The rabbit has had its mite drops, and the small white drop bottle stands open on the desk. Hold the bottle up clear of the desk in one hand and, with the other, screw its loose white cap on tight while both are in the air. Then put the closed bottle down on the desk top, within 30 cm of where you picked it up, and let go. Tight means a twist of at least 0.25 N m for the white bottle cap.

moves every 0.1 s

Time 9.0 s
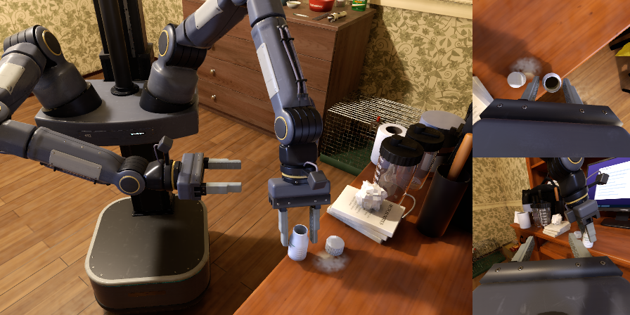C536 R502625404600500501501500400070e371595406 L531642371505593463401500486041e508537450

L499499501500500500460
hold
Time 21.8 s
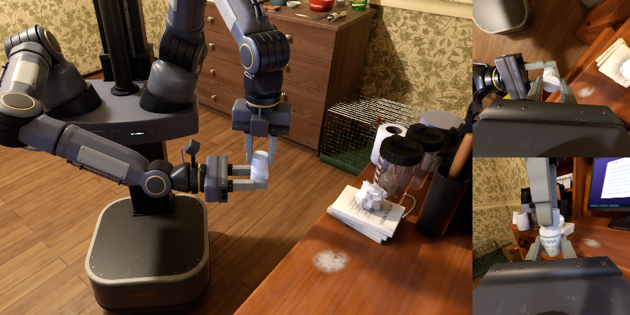C536 R516626404600500503503500400035e386593410 L512615403500600500598500482034e479513460

R499497502500495500500 L499499501500551500500
R499498502500495500500 L499500501500553500500
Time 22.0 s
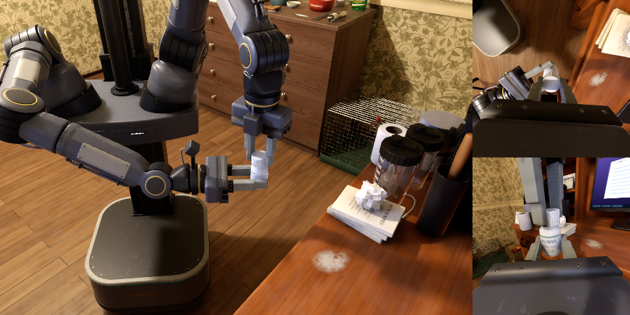C536 R516626404600500507507500400035e388591410 L512615403500600500580500440034e482513462

R499498502500496499500 L499500501500552500500
R499498501500496499500 L499500500500553500500
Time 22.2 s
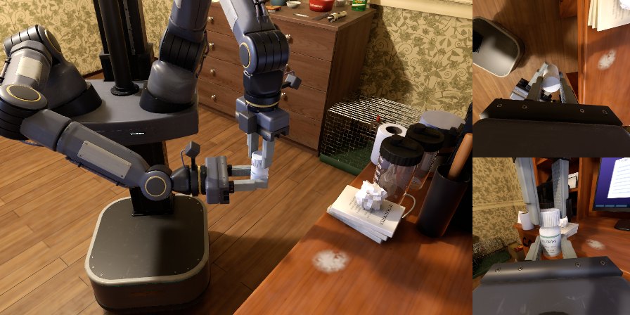C536 R516626404599500510510500401035e389590410 L512615403500600500552500415034e484513463

R499498502499495500500 L499500501500552500500
R499498502499495500500 L499500501500552500500
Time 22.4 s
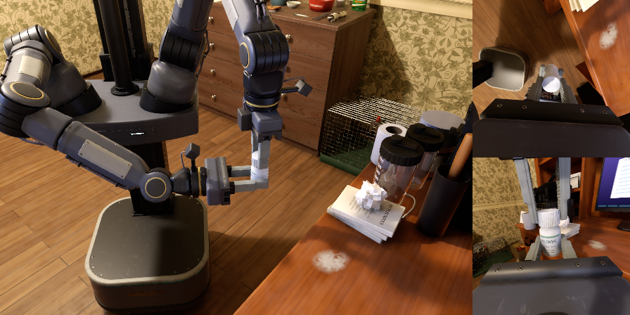C536 R516626404599500512512500401035e390588411 L511615403500600500525500403034e487513465

R499498502500496500500 L499500501500552500500
R499498502500496500500 L500501500500553500500
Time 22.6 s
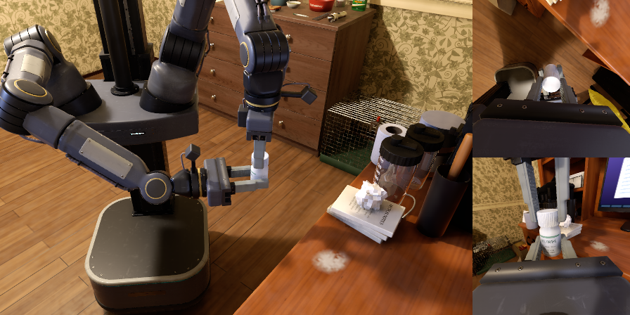C536 R516626404599500517517500401035e392587411 L511615404500600500478500403034e489514466

R499498502499495500500 L500501500500552500500
R499498502499495500500 L499500500500552499500
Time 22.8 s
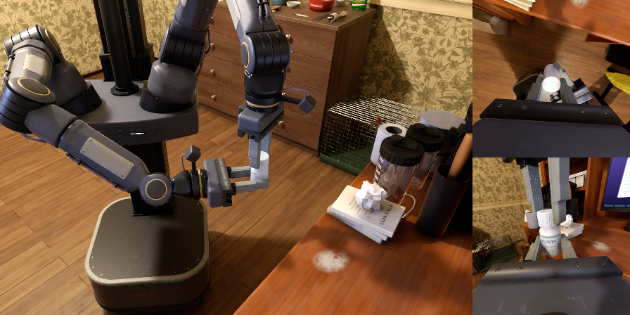C536 R516626404598500520520500402035e393586412 L512616404499600500442500418034e491514467

R499498503499495499500 L499500501499552499500
R499499503500495500500 L499501501500552499500
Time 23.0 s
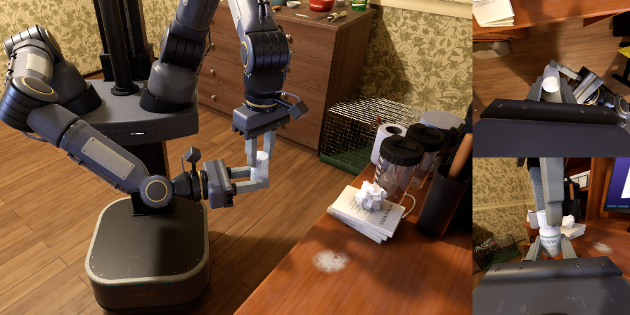C536 R516626404597500523523500403035e394586412 L511616404500600500416500445034e493514468

R499499503500495500500 L500501500500553499500
R499498502500496500500 L500500500500553500500
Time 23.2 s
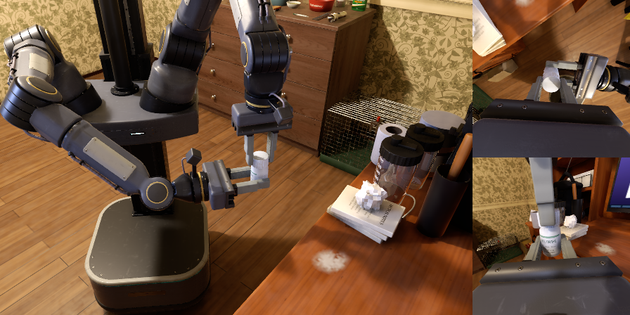C536 R516626404596500527527500404035e396587413 L512616404500600500402500482034e495515468

R499498503499496500500 L500500500499552500500
R499498503499496500500 L499500500499551499500
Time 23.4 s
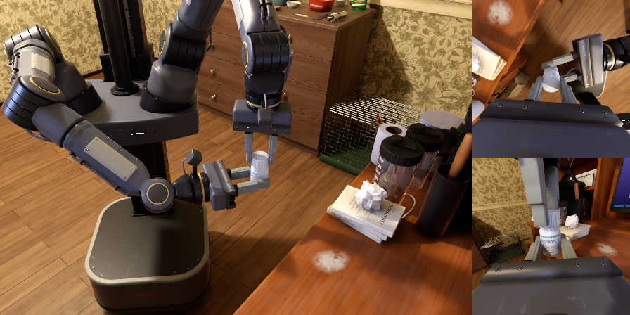C536 R516626405596500529529500404035e397586413 L512616404499600500402499520034e497516469

R499499503500495500500 L499501500499553499500
R499499503500495500500 L499501499499552499500
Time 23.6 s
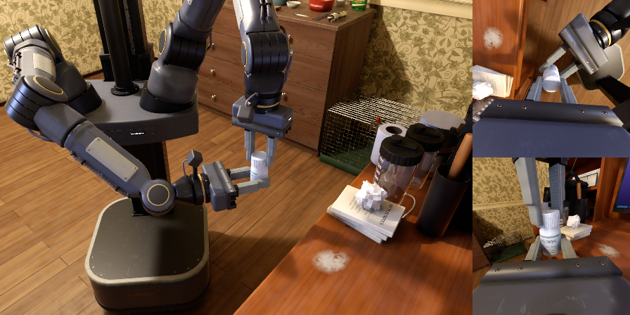C536 R516626405595500532532500405035e398587414 L512616404500600500417499556034e498516470

R499498502500495500500 L499501499499552500500
R499498503500495500500 L499500499499552500500
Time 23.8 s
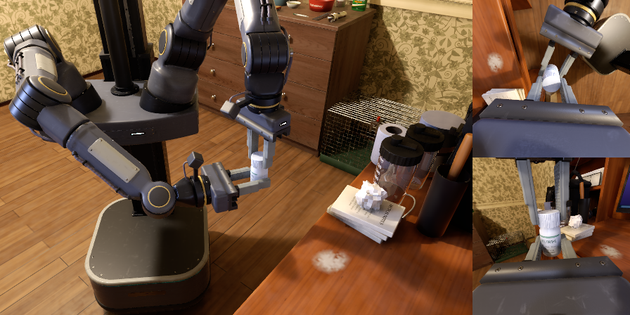C536 R515626405593500536536500407035e399587415 L512616404500600500444499583034e500517470

R500498503500495500500 L499500500499553499500
R499498503500496500500 L499501500499553499500
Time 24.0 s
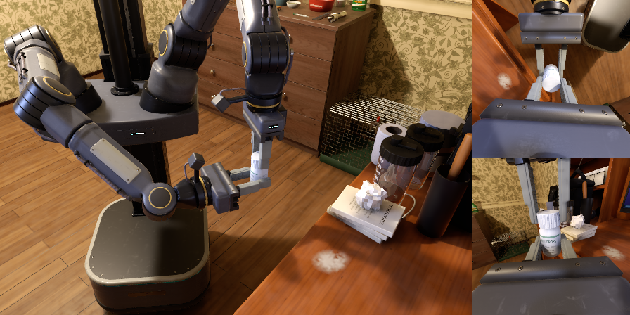C536 R515626405592500539539499408035e401588416 L512616404500600501480499598034e502518471

R499498502500496500500 L499501499499552500500
R500498502501496500500 L499501499499551500500
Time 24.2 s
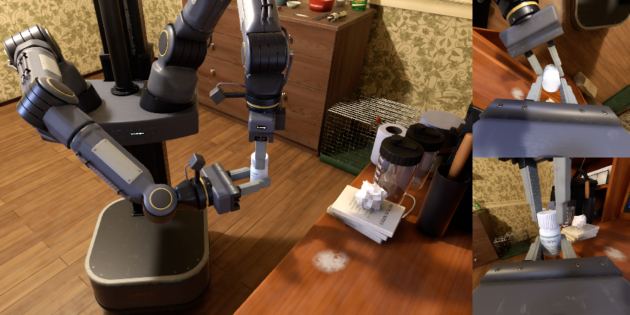C536 R515626405591500541541499409035e402589416 L512616404500600500517500598034e503518472

R500498502501496500500 L499501500499546500500
R499498502500496500500 L498501500499539500500
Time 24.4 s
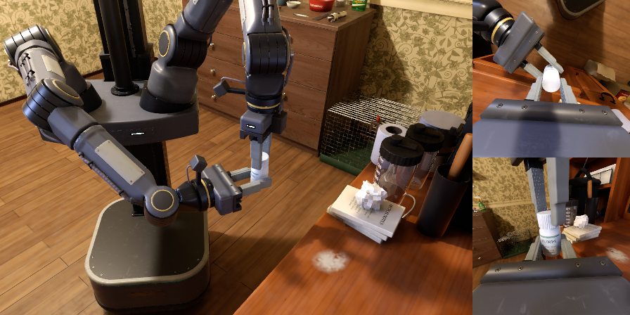C536 R515626405590500544544500410035e404590417 L512616404500600501550500587034e505519472

R499498502 L498500500499532500500
R499498502501498499500 L498501500499525500500
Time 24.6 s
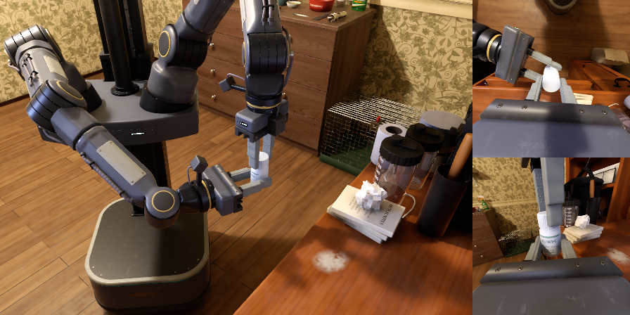C536 R515626405589501546546500411035e405591418 L512616404500600500570500572034e506520472

L498500500500520500500
R499498502500498500500 L498500500500515500500
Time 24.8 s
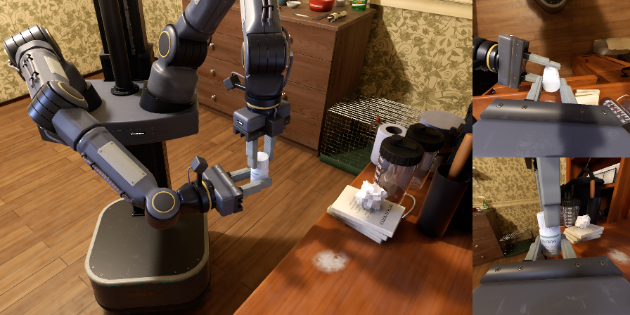C536 R515626405589500546546500411035e405592418 L512616403500600501579499561034e506520472

R499498502500498500500 L498500500499509500500
hold
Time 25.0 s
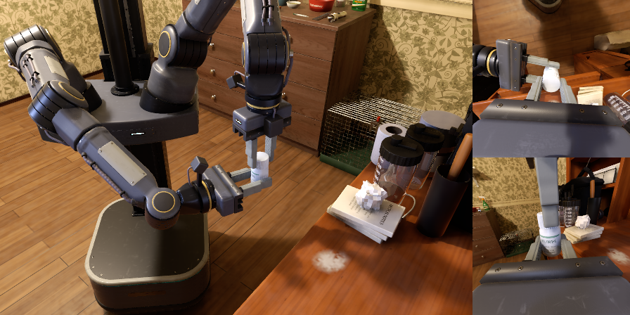C536 R516626405588500547547500412035e405592418 L512616403500600500583499556034e506520472

hold
hold
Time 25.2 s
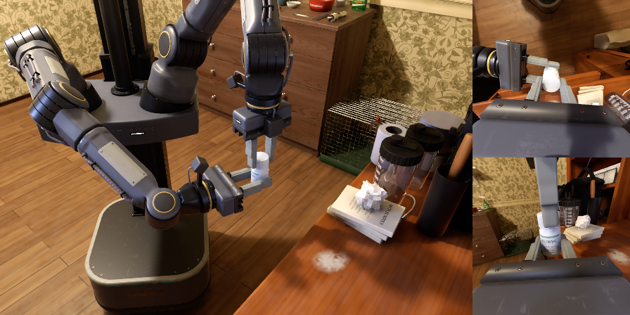C536 R516626405588500547547500412035e406592419 L512616403501600500583499556034e506520473

R498498502500499500531
hold
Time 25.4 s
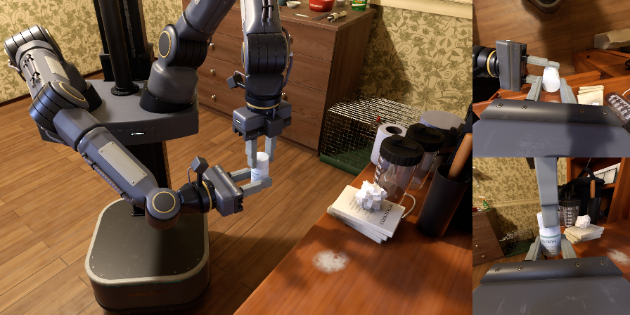C536 R516626405588500547547499412035e405592418 L512616403501600500583499555034e506520473

hold
R499498503
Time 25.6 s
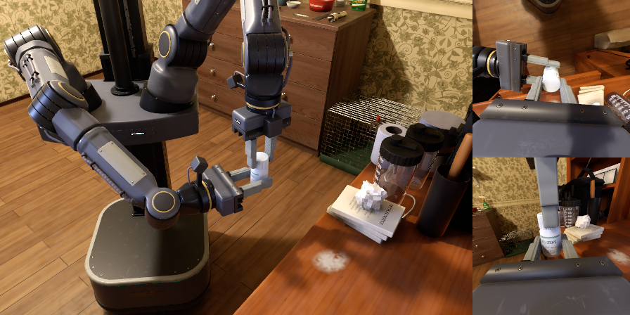C536 R515626405588500547547499412046e405591418 L512616403500600500584500555034e507520473

hold
R498500501500499500500
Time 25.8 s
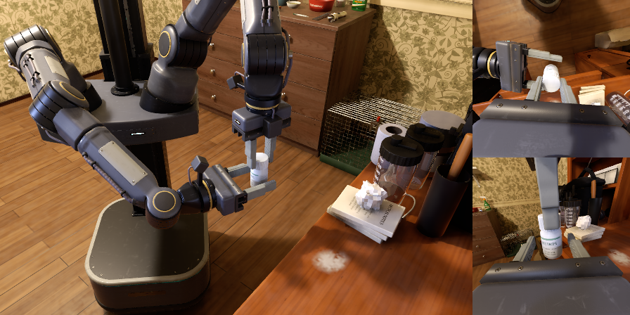C536 R516626406588500547547500412066e406592419 L512617403500600500584500554034e507520473

L504499504500498500500
R499499501 L514499509500496500500
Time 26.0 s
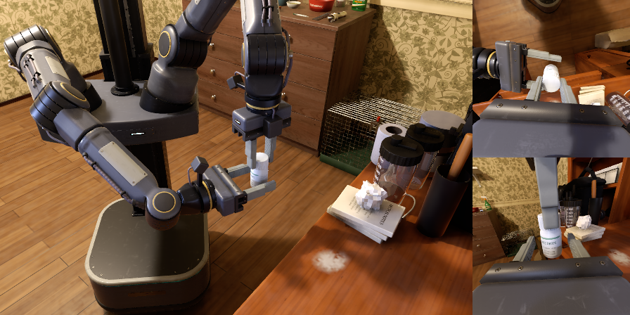C536 R515626405588500548548500412066e406592419 L512617404500600500583500555034e507520473

L525500506500491500500
L535502494500486500500
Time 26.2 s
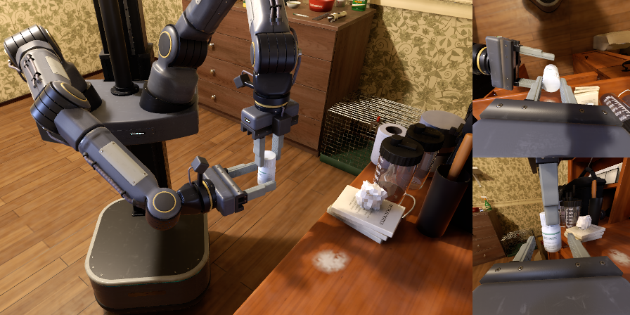C536 R516626406588500548548500412066e406592419 L518617405500600500580500560034e508520474

L538504479500484500500
L537505466500483500500
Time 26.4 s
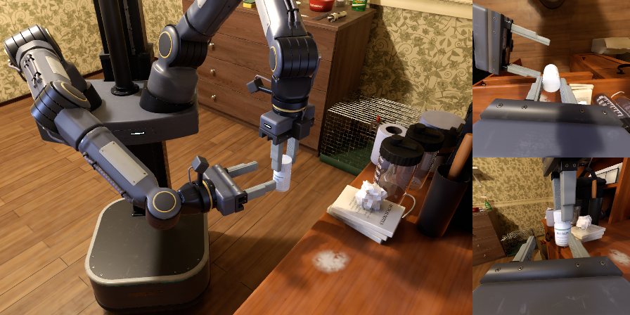C536 R516626406588500548548500412066e406592419 L526618401500600500572500569034e510524470

L534506461500483499500
L533506459499483499500
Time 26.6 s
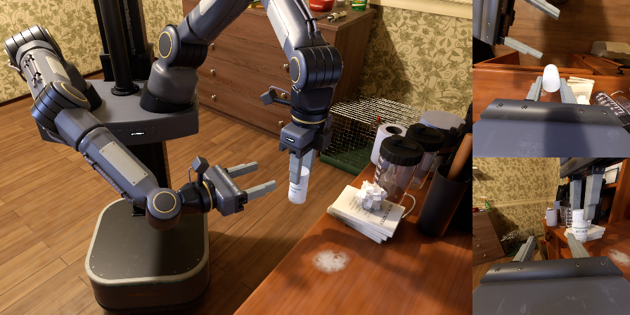C536 R516626406588500548548500412066e406592419 L534619392500600500563500578034e513531462

L531508462499484499500
L527512467500486500500
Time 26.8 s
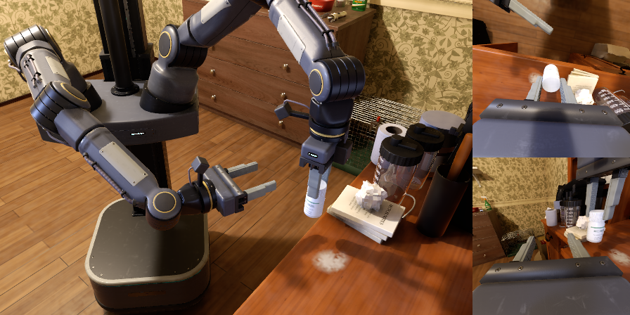C536 R516626406588500548548500412066e406592419 L541621384500600500553500585034e514539455

L522519474500489500500
L516524483499493499500
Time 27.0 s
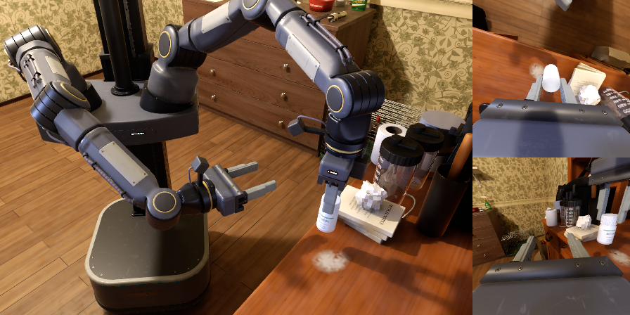C536 R516626406588500548548500412066e406592419 L546625378499600501545500589034e515548448

L511524490499496499500
L506519495
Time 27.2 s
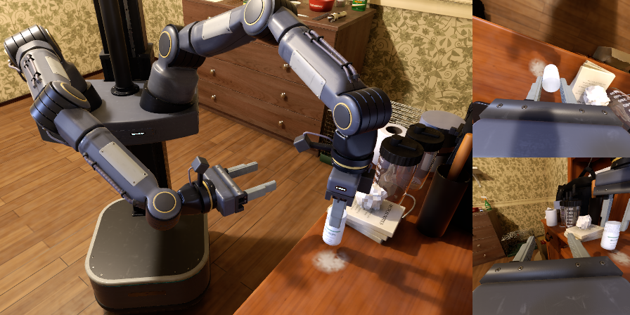C536 R516626406588500548548500412066e406592419 L549631376500600500542500591034e516553445

L503515498500499499500
L501511500
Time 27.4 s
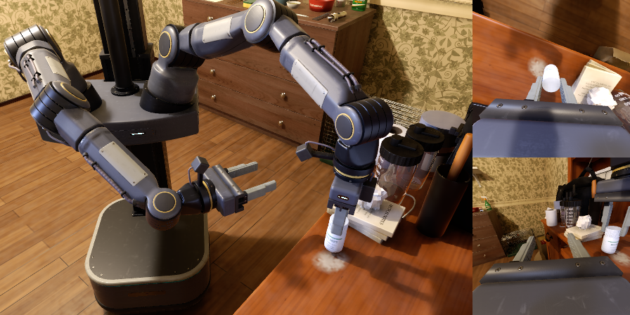C536 R516626406588500548548500412066e406592419 L550634375500600500542500591034e516556443

L499506501
hold
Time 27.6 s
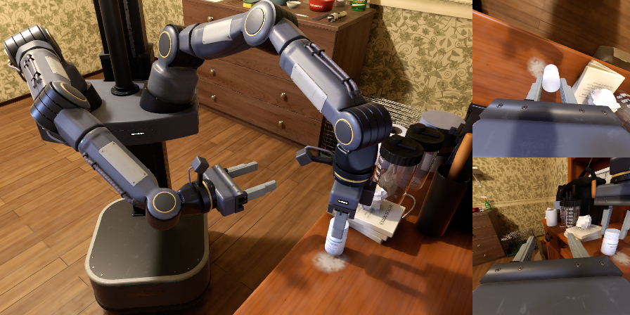C536 R516626406588500548548500412066e406592419 L550636375500600500541500591034e516557443

hold
L499499501
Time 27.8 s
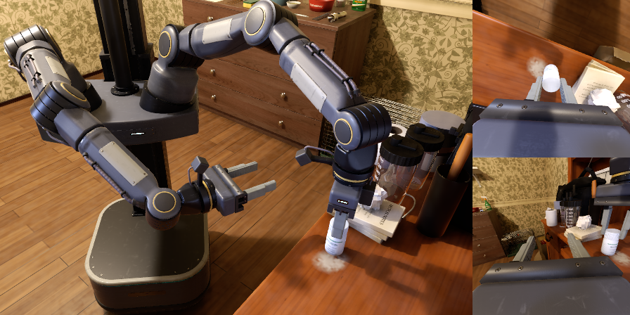C536 R516626406588500548548500412066e406592419 L550636375501600500541500591034e516557443

hold
hold
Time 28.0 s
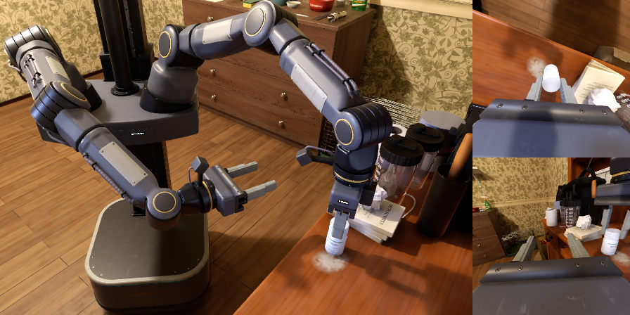C536 R516626406588500548548500412066e406592419 L551636375500600500541500591034e516557443

hold
L499499501500500500522
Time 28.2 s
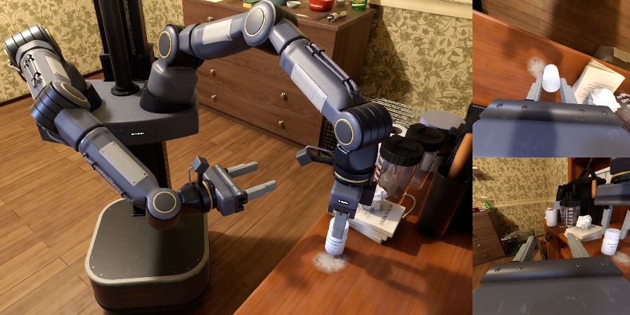C536 R516626406588500548548500412066e406592419 L551636375500600500542500591034e516557443

hold
hold
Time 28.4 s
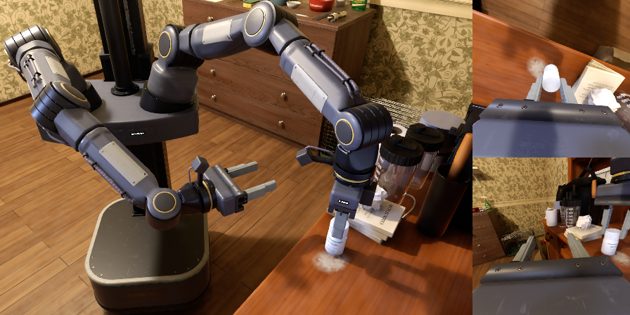C536 R516626406588500548548500412066e406592419 L551636375500600500541500591034e516557443

hold
hold
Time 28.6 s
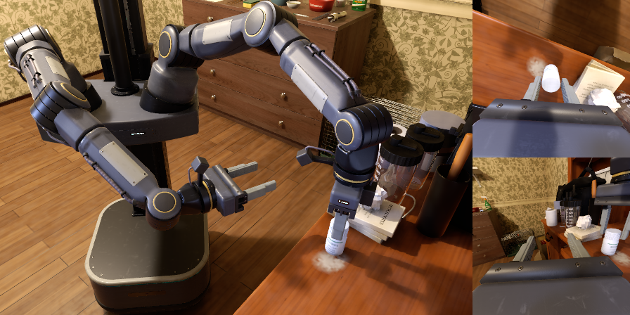C536 R516626406588500548548500412066e406592419 L551636375500600500541500591048e516557443

hold
L498498501500500500504
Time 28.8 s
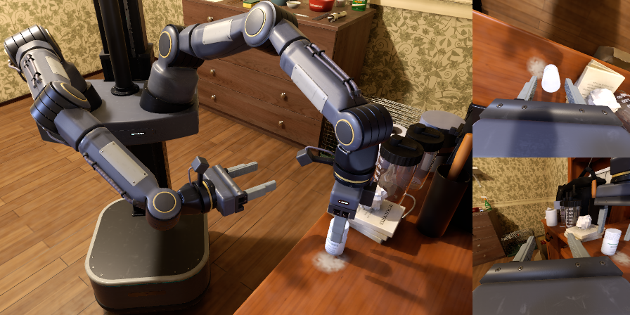C536 R516626406588500548548500412066e406592419 L551636375500600500541500591056e516557443

L498494501
L498487502499500500509
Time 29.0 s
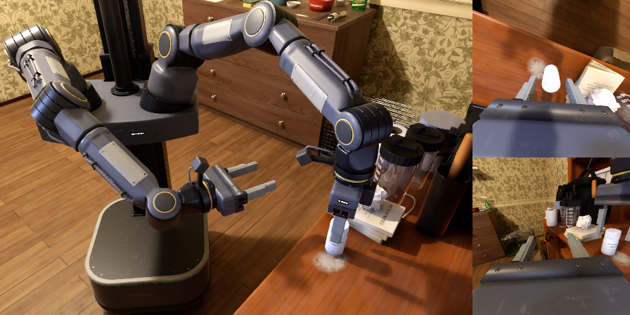C536 R516626406588500548548500412066e406592419 L550635375500600500542500591060e516557443

L497477504
L495468507500500500507
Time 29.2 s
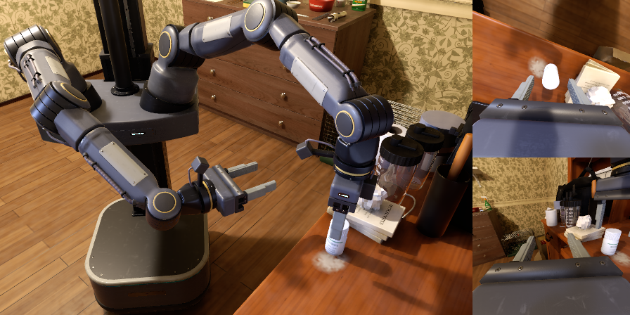C536 R516626406588500548548500412066e406592419 L550631375500600500541500591069e516554444

L490465512
L487464518500500500504
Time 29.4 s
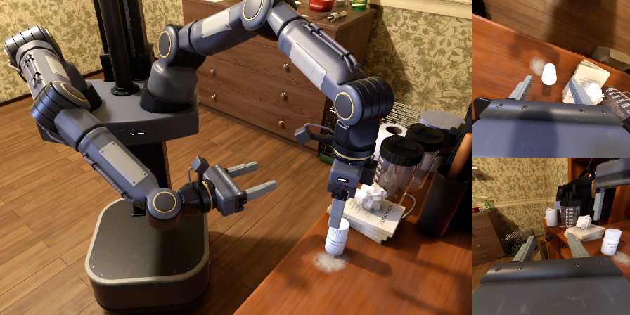C536 R516626406588500548548500412066e406592419 L548623377500600500541500591076e515548447

L487470518
L490478514
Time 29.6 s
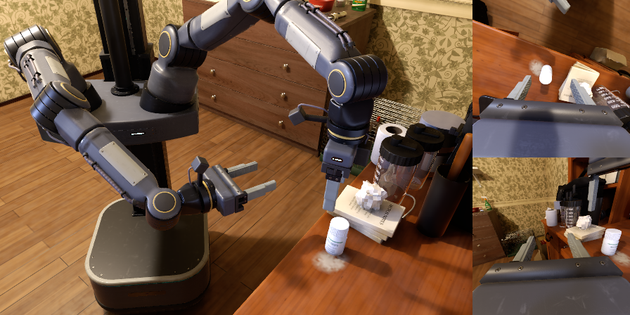C536 R516626406588500548548500412066e406592419 L546617381500600499541500591080e514541452

L493487508
hold
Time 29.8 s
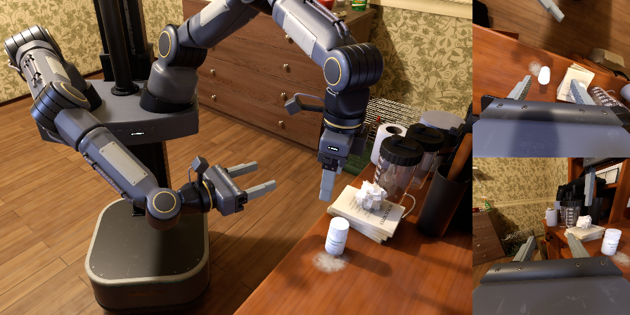C536 R516626406588500548548500412066e406592419 L544614383500600500541500591080e513538454

hold
hold
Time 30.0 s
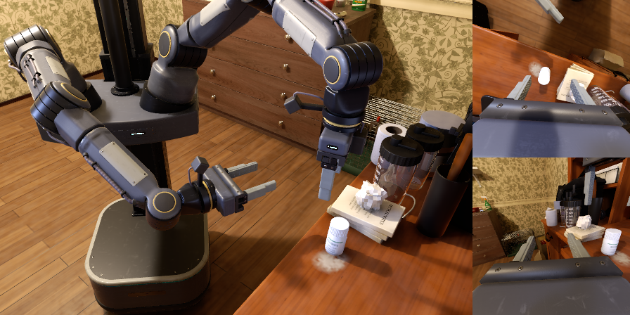C536 R516626406588500548548500412066e406592419 L544614383500600500542500591080e513538454

hold
hold
